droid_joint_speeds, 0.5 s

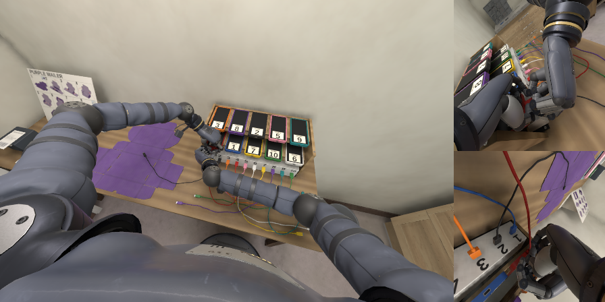R joints 40 -3 -86 82 -17 -56 -29, 506 188 107, 96 -10 -27, -2 91 -41, 0, tips 18 49 98, 19 55 108, 7 45 63, -10 43 56, -22 42 51. L joints 74 45 -102 79 129 -53 -79, 504 181 101, -8 -6 -99, 4 100 -6, 6, tips 14 -33 106, 18 -64 109, 7 -45 64, -10 -43 57, -22 -42 51. Torso joints 790. Base. Head 14 55. Camera 117 19 691, 56 14 -82, 24 -97 0

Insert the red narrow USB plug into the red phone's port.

[0.00, 0.00, 0.00, -0.01, 0.00, 0.00, 0.00, 1.00, 0.000, 0.000, 0.000, 0.000, 0.000, 0.000, 0.000, 0.000, 0.000, 0.000, 0.000, 0.000, 0.000, 0.000, 0.000, 0.00, 0.00, 0.00, 0.00, 0.00, 0.00, 0.00, 0.79, 0.007, 0.012, -0.003, -0.002, 0.002, -0.001, 0.000, 0.001, 0.015, 0.000, 0.005, 0.011, 0.003, 0.005, 0.011, 0.000, 0.000, 0.000, 0.000, 0.00, 0.00]
